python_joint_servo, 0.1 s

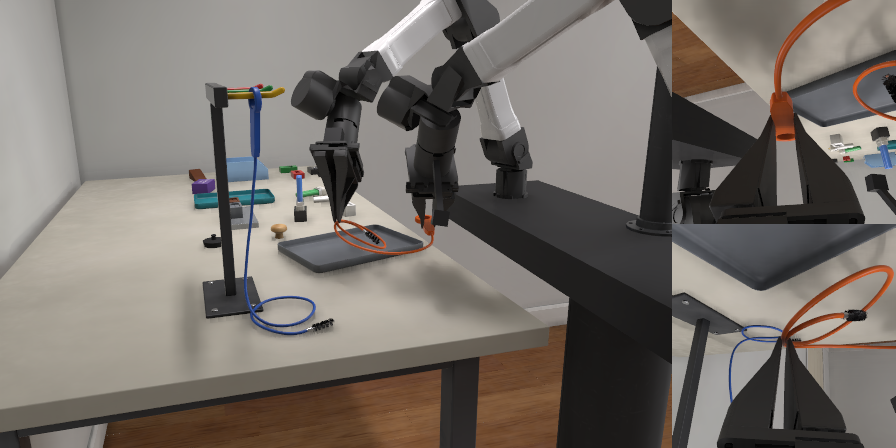R joints 17 23 101 25 59 -39, 470 -110 92, 26 61 -75, -91 42 3, 4. L joints 46 26 98 31 60 -47, 327 -64 82, -11 -61 -78, 98 -18 0, 15. Camera 643 805 331, -18 -95 -26, -98 19 -3
right.servo_j([0.295, 0.407, 1.771, 0.441, 1.038, -0.683])
right.gripper.move(0.004)
left.servo_j([0.809, 0.460, 1.703, 0.538, 1.042, -0.823])
left.gripper.move(0.015)

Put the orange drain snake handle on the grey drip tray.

right.servo_j([0.225, 0.451, 1.685, 0.554, 0.980, -0.816])
right.gripper.move(0.002)
left.servo_j([0.857, 0.544, 1.596, 0.475, 1.103, -0.664])
left.gripper.move(0.013)
